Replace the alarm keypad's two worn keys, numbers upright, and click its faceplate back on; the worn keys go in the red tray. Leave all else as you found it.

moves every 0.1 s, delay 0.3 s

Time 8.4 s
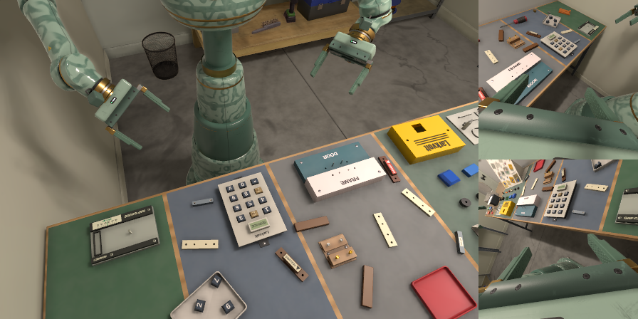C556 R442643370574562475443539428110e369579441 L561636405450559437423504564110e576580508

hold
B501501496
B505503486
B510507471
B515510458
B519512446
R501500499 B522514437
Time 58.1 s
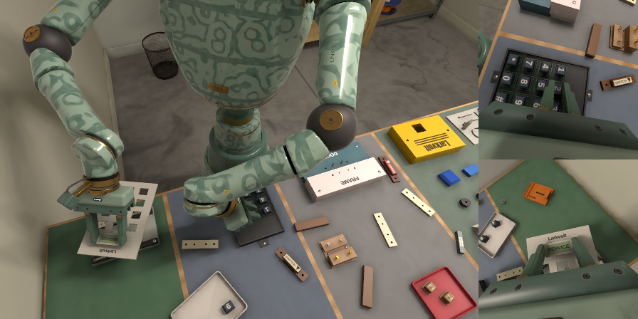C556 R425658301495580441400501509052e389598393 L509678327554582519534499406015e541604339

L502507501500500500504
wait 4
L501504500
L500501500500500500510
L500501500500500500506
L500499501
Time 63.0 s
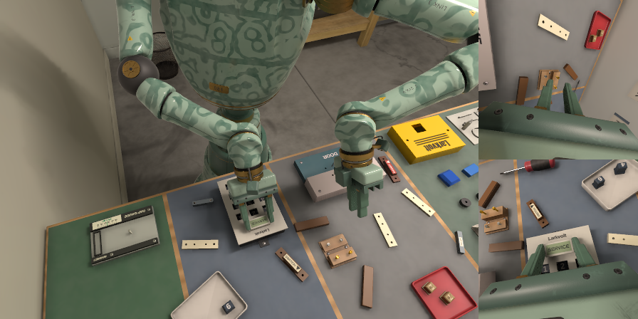C556 R511674318520580443406500467052e439611384 L568658319519582446527443423021e617578372

R500505500
R500503500
R500502500
hold
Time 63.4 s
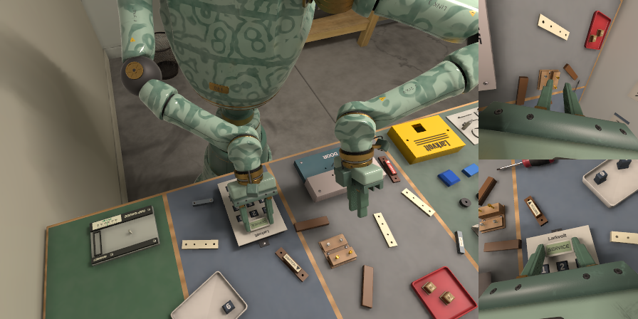C556 R511677319520580443406500467052e440612385 L568658319519582446527443423021e617578372

hold
R499500500500500500510
hold
hold
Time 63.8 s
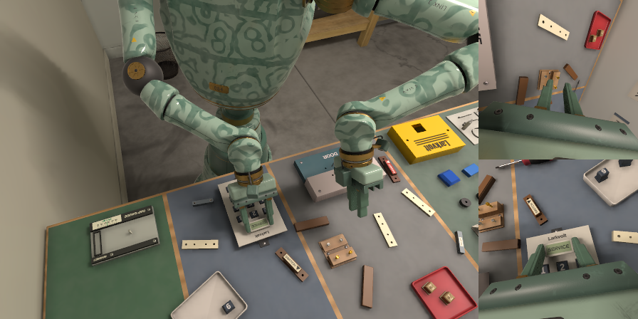C556 R511678319520580443406500467052e441612385 L568658319519582446527443423021e617578372

hold
R500499501
R500495501
R499491503
R497489510
R494489519
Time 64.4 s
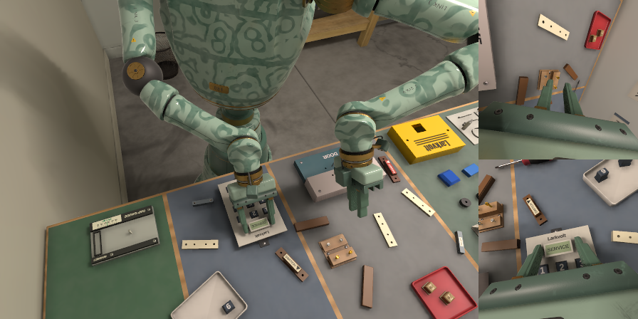C556 R511678319520580443406500467062e440612385 L568658319519582446527443423021e617578372

R491495526500500499500
R491501528501500499465
R493504522
R496504513
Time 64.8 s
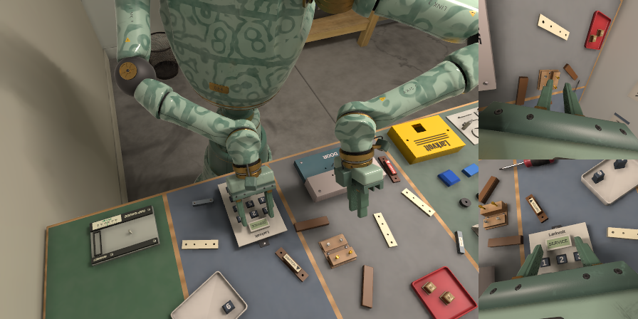C556 R510674323520580443406500467062e435612385 L568658319519582446527443423021e617578372

R499503506
hold
hold
R500500500
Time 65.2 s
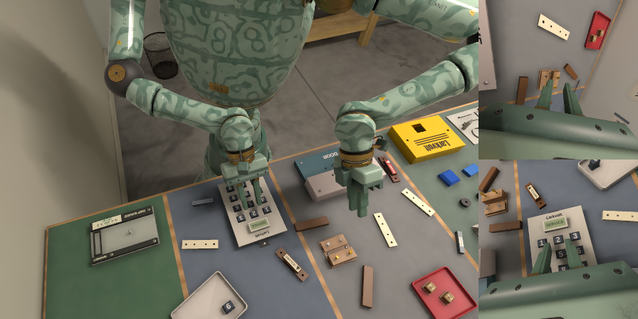C556 R507675332521580443406501467027e428615387 L568658319519582446527443423021e617578372

hold
R500502500
R500505500
R499508500
R499509500
R500509500
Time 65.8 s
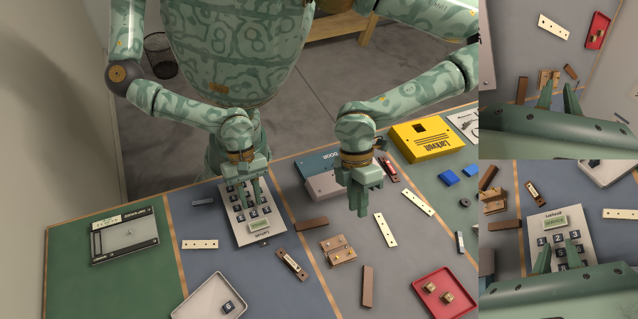C556 R506676332521580444406501467027e429616387 L568658319519582446527443423021e617578372

R500509500
R500512500
R500515500
R500517500
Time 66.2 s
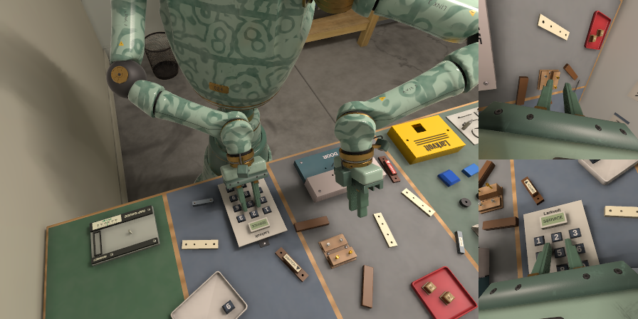C556 R506679332521580443406501467027e429617388 L568657319519582446527442423021e617578372

R500518500
L501501498
hold
hold
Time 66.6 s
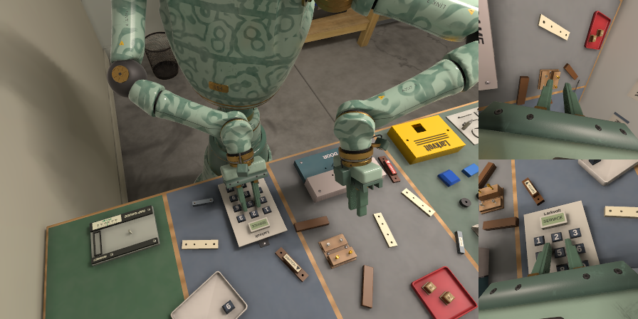C556 R506679332521579442406501467027e429617388 L568657319519582446527442423021e617578372

hold
R500514499
R500510499
R500501499
R499492499
R494480496
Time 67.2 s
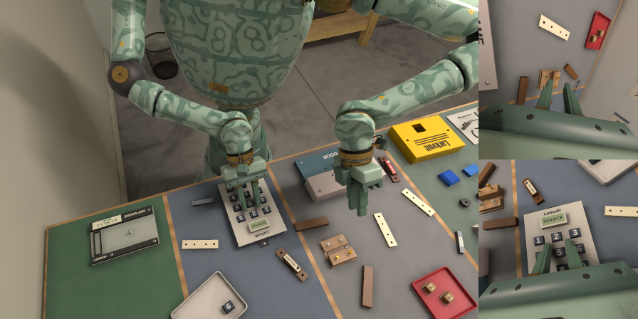C556 R506679332521579442406501467027e429617388 L568657319519582446527442423021e617578372

R487472494
R479470490
R472470485500500500540
R470470483500500500540
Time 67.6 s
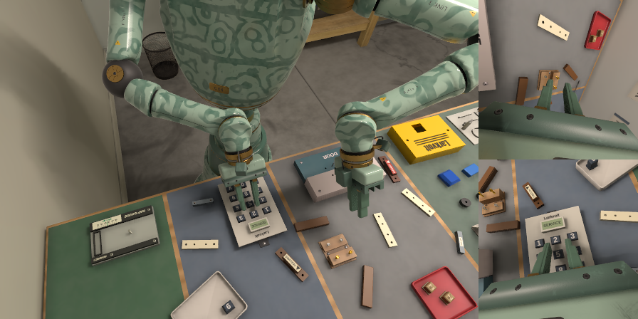C556 R505673331521580443406501467027e427615387 L569658319519582446527443423021e617578372

R472472485500500500534
R478477489
R486485493
R493493496
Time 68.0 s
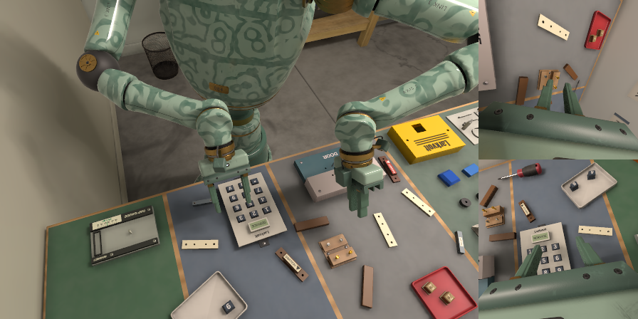C556 R493660324521580443406501467070e417608384 L568658319519582446527443423021e617578372

hold
hold
hold
hold
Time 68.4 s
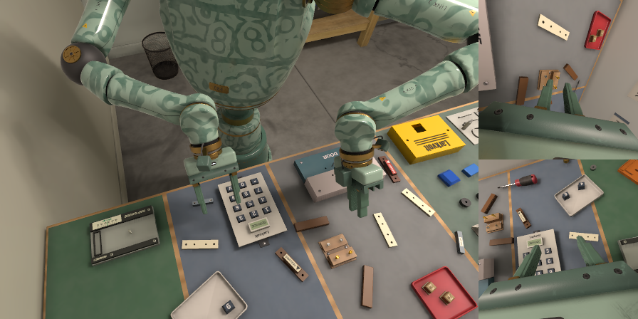C556 R488655322521580443406501467070e411603383 L568658319519582446527443423021e617578372

hold
R501500501
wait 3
R500500500
hold
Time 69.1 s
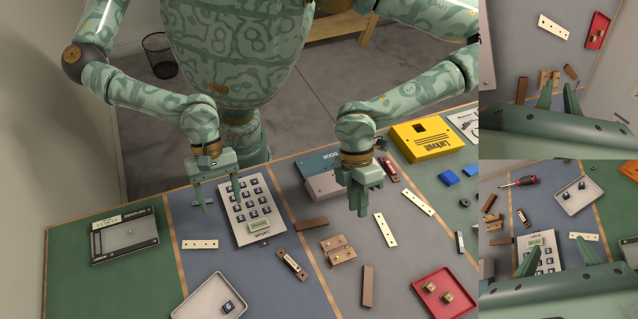C556 R488655322521580443406501467070e411603383 L568658319519582446527443423021e617578372

hold
hold
hold
hold
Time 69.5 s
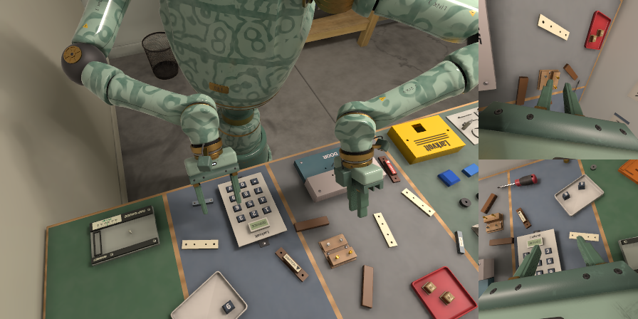C556 R488655322521580443406501467070e411603383 L568658319519582446527443423021e617578372

hold
hold
hold
hold
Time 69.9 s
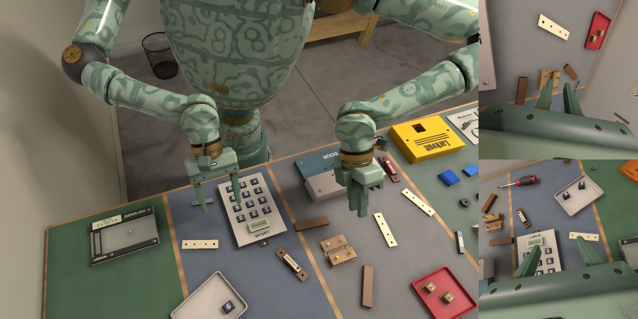C556 R488655322521580443406501467070e411603383 L568658319519582446527443423021e617578372

done
